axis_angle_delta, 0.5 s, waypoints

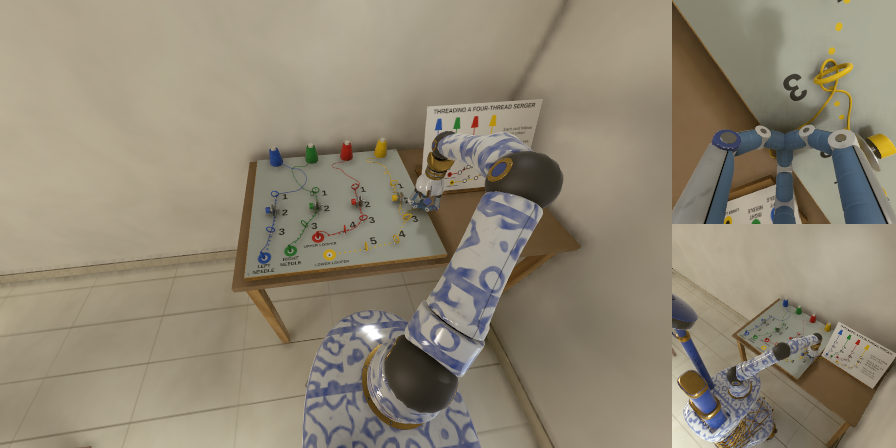R 563 -225 790, 1 0 -100, 84 55 1, 0, tips 0 -6 134, 6 4 134, -5 4 135. Base. Head -6 51. Camera 15 142 1426, 62 -7 -78, -11 -99 0

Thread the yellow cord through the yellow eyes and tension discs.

position: -0.7 -0.8 0.2; rotation: 0.99 -0.16 0.00 0.5; thumb: 0.0 0.7 -0.4; index: -0.7 -0.4 -0.5; middle: 0.8 -0.5 -0.7
base: 0.0 0.0 0.1
head: 0.1 0.0
